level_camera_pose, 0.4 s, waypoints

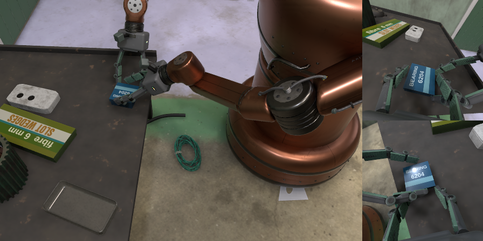R -181 838 821, -13 86 -50, -97 0 25, 75. L -192 814 765, -79 57 21, 25 0 97, 89. Camera 861, 0 79 61, 100 0 0
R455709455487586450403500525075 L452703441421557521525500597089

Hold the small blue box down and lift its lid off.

R455710455488586450403500524073 L452705441421557521525500597089
